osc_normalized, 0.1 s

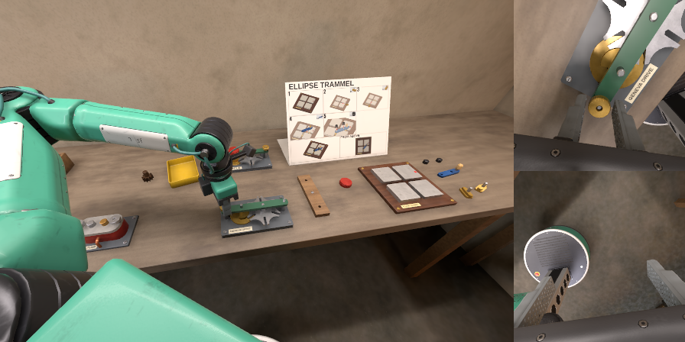R 340 -449 1261, 0 0 -100, 0 -100 0, 110. L 392 249 918, 0 0 -100, -61 -79 -1, 31. Base. Head 24 41. Camera 129 34 1333, 68 31 -66, 41 -91 0

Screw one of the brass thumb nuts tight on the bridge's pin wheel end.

[0.000, 0.000, 0.000, 0.000, 0.000, 0.000, -1.00, 0.000, 0.000, 0.000, -0.002, 0.002, 0.311, 0.30, 0.000, 0.000, 0.000, 0.000, 0.000]
